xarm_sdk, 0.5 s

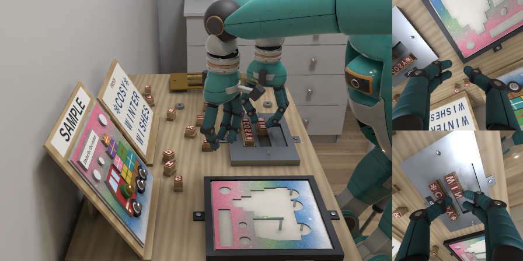R 422 59 905, 1 1 -100, -84 54 -1, 20, tips 0 -19 146, 12 19 147, -12 17 146. L 561 208 954, 1 -1 -100, 73 68 0, 21, tips 0 20 146, 12 -18 147, -12 -18 146. Base. Camera 759 965 1408, -17 -86 -49, -98 20 -1
right.set_servo_cartesian([421.9, 59.0, 905.2, -179.6, 0.8, -122.5])
right.set_gripper_position(133)
right.move_thumb(0.0, -18.8, 145.9)
right.move_index(11.5, 19.2, 146.8)
right.move_middle(-11.5, 16.8, 146.0)
left.set_servo_cartesian([561.2, 208.3, 954.0, -179.8, 0.8, 133.2])
left.set_gripper_position(144)
left.move_thumb(0.0, 20.1, 146.0)
left.move_index(11.5, -18.3, 146.8)
left.move_middle(-11.5, -18.4, 146.5)
base.move(0.0, 0.0, 0.0)

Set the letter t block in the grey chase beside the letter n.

right.set_servo_cartesian([433.4, -5.5, 941.1, -180.5, 0.6, -157.8])
right.set_gripper_position(132)
right.move_thumb(0.0, -18.5, 145.9)
right.move_index(11.5, 18.1, 146.8)
right.move_middle(-11.5, 17.8, 147.0)
left.set_servo_cartesian([561.1, 208.2, 954.1, -179.8, 0.8, 133.2])
left.move_thumb(0.0, 19.8, 145.9)
left.move_index(11.5, -18.4, 146.7)
left.move_middle(-11.5, -18.5, 146.4)
base.move(-0.1, 0.0, 0.0)
